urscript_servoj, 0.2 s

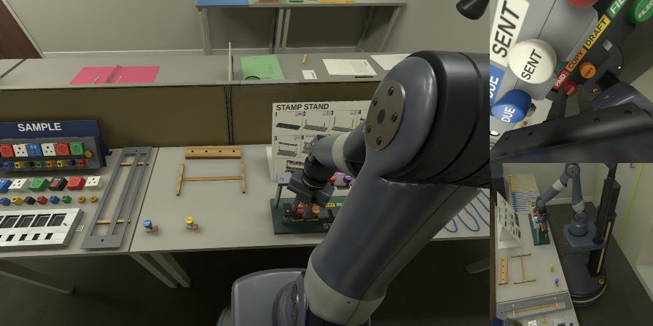R joints 11 18 117 5 54 -157, 324 -35 125, -14 11 -98, -61 -79 0, 23. Torso joints 416. Head -3 50. Camera 17 149 717, 64 -3 -77, -5 -100 0
servoj([0.1958, 0.3228, 2.0428, 0.0946, 0.9393, -2.7445])
rq_move(202)
set_torso([0.416])
set_head([-0.0511, 0.8713])

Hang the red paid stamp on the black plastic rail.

servoj([0.1954, 0.3226, 2.0436, 0.0944, 0.9392, -2.7440])
rq_move(182)
set_head([-0.0536, 0.8720])
